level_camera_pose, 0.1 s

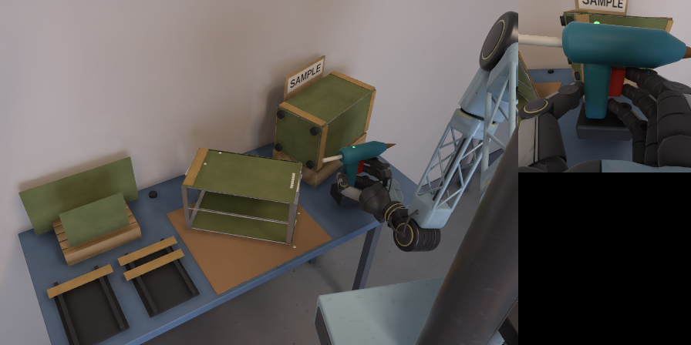R 294 866 1005, -37 11 92, 93 1 38, 54, tips 0 -41 176, 30 37 178, 0 36 179, -30 14 178. Base. Camera 986, 2 65 76, 100 -3 0
R573716501463511592593501538054t500500500i500500500m500500500r500500500 B500500500

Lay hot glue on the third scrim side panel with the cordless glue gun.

R573721501464510593593500536039t500511499i500495499m500495499r500489495
